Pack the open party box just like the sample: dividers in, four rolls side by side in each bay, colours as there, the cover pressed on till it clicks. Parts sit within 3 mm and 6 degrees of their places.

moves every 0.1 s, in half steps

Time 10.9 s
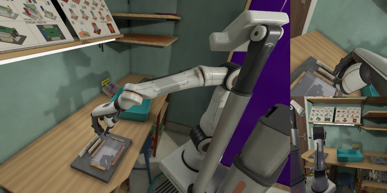C529 R450628382490599504407490534010t522551677i534582678m509582678r486557594l470556584e590549384

hold
hold
hold
hold
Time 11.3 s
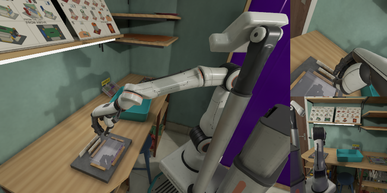C529 R450628382491599504407490534010t522551677i534582678m509582678r486557594l470556584e590549384

R493506507
R481510513
R468516516
R459522520
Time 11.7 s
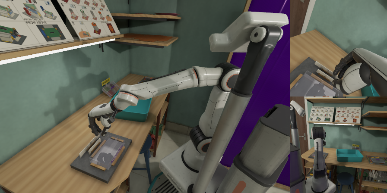C529 R444631385491600504407490534010t522551677i534582678m509582678r486557594l470556584e585549383

R452530525500500502500
R445536530
R452538527
R462536519
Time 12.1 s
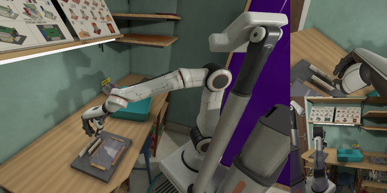C529 R433640390491600503406491534010t522551677i534582678m509582678r486557594l470556584e572550383

R477530512
R491524506
R497512504
hold
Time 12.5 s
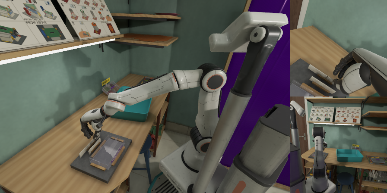C529 R431644391491599504407490534010t522551677i534582678m509582678r486557594l470556584e568550383

hold
hold
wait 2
R504498501
R504496501
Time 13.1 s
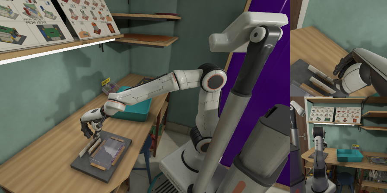C529 R431644391490599504407489534010t522551677i534582678m509582678r486557594l470556584e568550383

hold
hold
hold
R502512498
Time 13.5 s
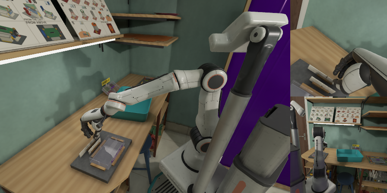C529 R431644391490599504407489534010t522551677i534582678m509582678r486557594l470556584e568550383

R503524495
R503526496
R502520498
R502514500
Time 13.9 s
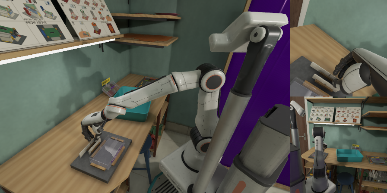C529 R431649390490599504407490534010t522551677i534582678m509582678r486557594l470556584e566551383

R502506500
hold
R502500500
Rt500505500i500494500m500495500
hold
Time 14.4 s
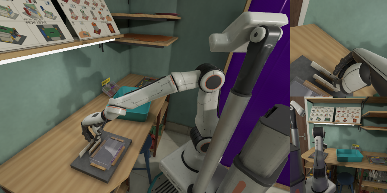C529 R431650390490599504407489534007t522552677i534581679m509581678r486557594l470556584e566551383

Rt500505500i500494499m500495500
Rt500504500i500495499m500495500
Rt500505498i499497499m500498499
R502500500t501514495i498493498m499495497r500501496l500500497
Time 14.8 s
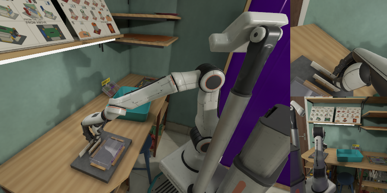C529 R431650390490599504407489534000t522555677i534576678m509576678r486557594l470556584e566551383

R502502500t502523491i497490496m499492495r500500496
Rt503524490i497489495m499490494r500500496l501500496
Rt503524491i497488495m499489495r500500496l501501496
Rr500500496
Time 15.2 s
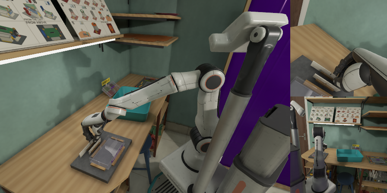C529 R431650390490599504407489534000t521557676i533575678m509576677r486557588l470556580e566551383

Rr500501496l501501497
R502492500r500501496l500501497
R502480500
R506468499r499501496l500501497
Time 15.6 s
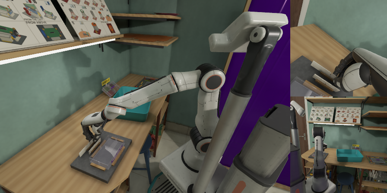C529 R431649390490599504407489534000t521557676i533575678m509575677r486558584l470558576e567551383

R513464496
R528462491r499501497l500501497
R548466483498500500500
R570474475r500502499l500501499
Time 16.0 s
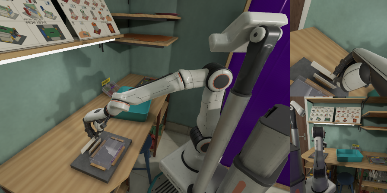C529 R437641388490599503407489534000t521557676i533575678m509575677r486559580l469559572e575549383

R587486470
R587494470498500498500
R576498474
R557504481
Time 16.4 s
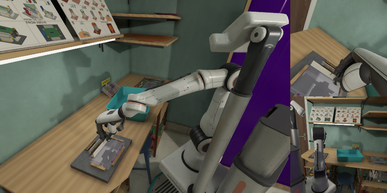C529 R454639382489599503407489534000t521557676i533575678m509575677r486560580l469560572e593550384

R541508488
R526508493
hold
hold
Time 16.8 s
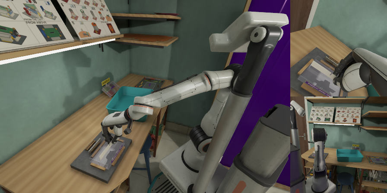C529 R460641380490599503407490534000t521557676i533575678m509575677r486560580l469560572e598550385

hold
R502498502500500498500
hold
hold
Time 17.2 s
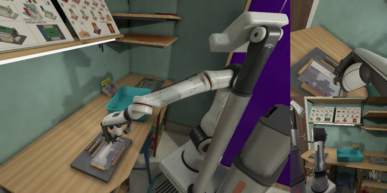C529 R460640380491600503407491534000t521557676i533575678m509575677r486560580l469560572e597550385

R502500498503500505500
R503500496507500507500
hold
R500498500502500502500
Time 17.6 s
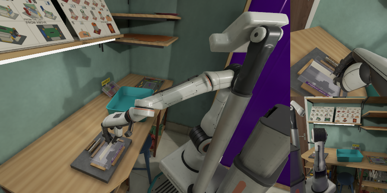C529 R460640379488599506407487534000t521557676i533575678m509575677r486560580l469560572e598550386

hold
hold
R500500500
R498502500
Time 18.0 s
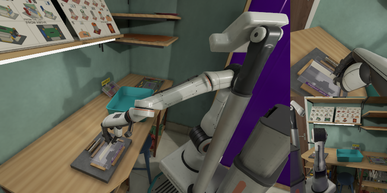C529 R460641379487599506407486534000t521557676i533575678m509575677r486560580l469560572e598550386

R498504502
R498504502
R497506504
R497506504
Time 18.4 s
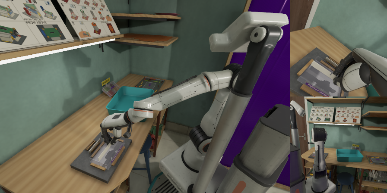C529 R459642380487599506407486534000t521557676i533575678m509575677r486560580l469560572e597550385

hold
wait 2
R502500502t502523491m499489494r499501499
R500502502
hold
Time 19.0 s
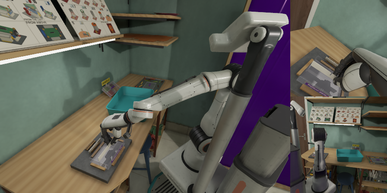C529 R459643380487599506407486534000t521557676i533575678m508575677r485561579l469560572e596550385

R500500502500498502500
hold
R502500502500502500500
R502500500500506500500
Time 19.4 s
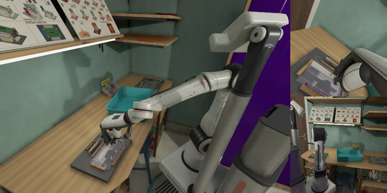C529 R458643380487599506407486534000t521557676i533575678m508575677r485561579l469560572e596550385

R502500500
R502500500
R500500502500498500500
R500500502500494500500
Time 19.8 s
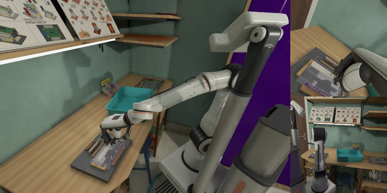C529 R458643380487599506407486535000t521557676i533575678m508575677r485561579l469560572e595550385

R500500502
hold
R502500500500504500500
R502500500500506500500
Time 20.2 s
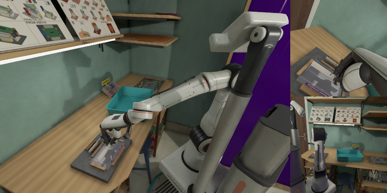C529 R458644380487599506407486534000t521557676i533575678m508575677r485561579l469560572e595550385

R502500500
hold
R502500502500498500500
R502500502500494500500
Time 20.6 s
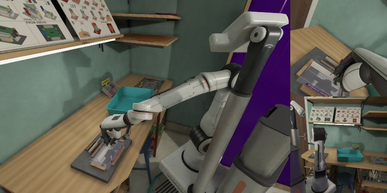C529 R458644380487599506407486535000t521557676i533575678m508575677r485561579l469560572e595550385

hold
R502500500
R502500500500504500500
R502502500
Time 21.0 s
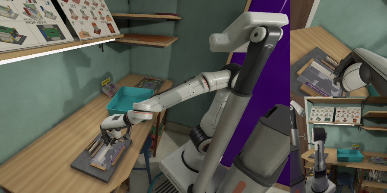C529 R458644380487599506407486534000t521557676i533575678m508575677r485561579l469560572e595550385

R502502500
hold
R502500500
hold
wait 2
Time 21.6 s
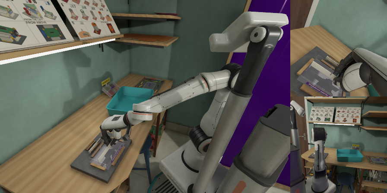C529 R458645380487599506407486535000t521557676i533575678m508575677r485561579l469560572e595550385

R502506502
R502512502
R502516500
R502516500
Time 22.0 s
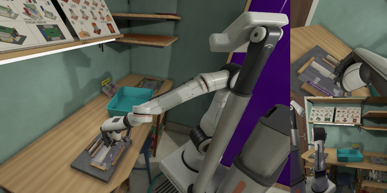C529 R458648380488599506407486535000t521557676i533575678m508575677r485561579l469560572e594550385

R502512500
R502508502t501517494i499491497m500492496
Rt500506498i500497499m500497499
Rt500499500i500501500m500501500
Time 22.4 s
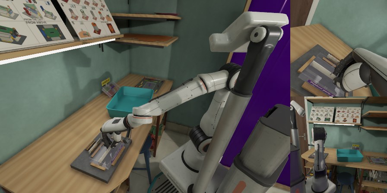C529 R458649380487599506407486535000t521556676i534576678m509576678r485561579l469560572e593550385

Rt500499500
Rt500499500i499502500m500502500
Rt500498500i499502500m500502500
Rt500497500i500504500m500504500
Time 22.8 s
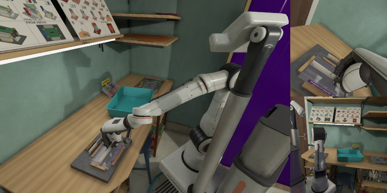C529 R458650380487599506407486535003t521554676i533578678m509579678r485561579l469560572e593550385

Ri500503500
Rt500498500i500503500r500498506l501497504
Ri500502500m500501500r501498505l500498504
Rt500499500i501501500r501498509l500497507
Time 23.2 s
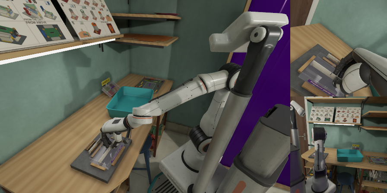C529 R458650380487599506407486535008t521552676i533582678m509581678r486559584l469557576e593550385

Rm500501500l500499504
Rr499500505l501500502
Rr499500503l501500502
Rr500500503l501500502
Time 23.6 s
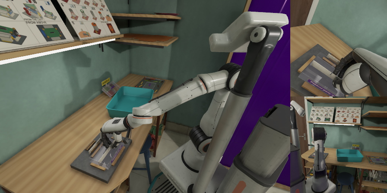C529 R458650380487599506407486535009t521551676i534582678m509582678r486558591l469556581e593550385

R502498500l500500502
R502488500r500499502l500500502
R502478500l500500502
R502472500l501500502
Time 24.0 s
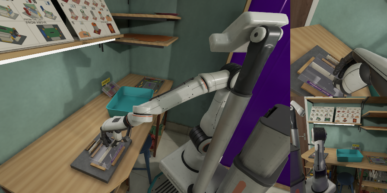C529 R458647380487599506407486535009t521551676i534582678m509582678r486557593l469556583e594550385

R502472500
R502474500l501499501
R498478502
R484484509498500500500
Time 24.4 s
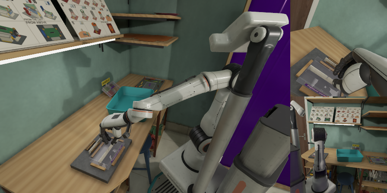C529 R458641380487599506407486535009t521551676i534582678m509582678r486557594l470555584e596550385

R466488516
R449496520498498498500
R438502524498498498500
R440504527498500498500
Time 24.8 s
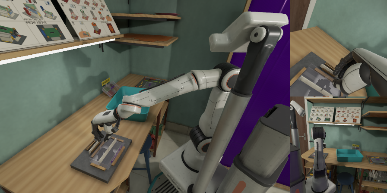C529 R446641384490599504407489534009t521551676i534582678m509582678r486557594l470555584e585549383

R449504522498500500500
R462508517
R475512511500500502500
R489508506
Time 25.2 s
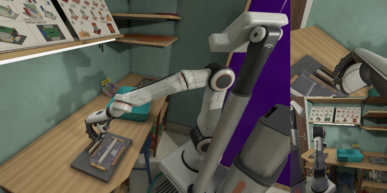C529 R438644388491600503406490534009t521551676i534582678m509582678r486557594l470555584e575549383

hold
hold
hold
R502510500
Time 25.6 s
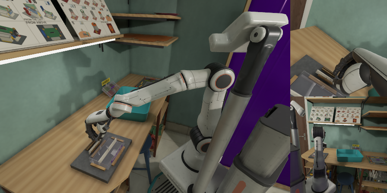C529 R438644388490599504407489534009t521551676i534582678m509582678r486557594l470555584e575549383

R502520500
R502524500
R502520502
R502514502
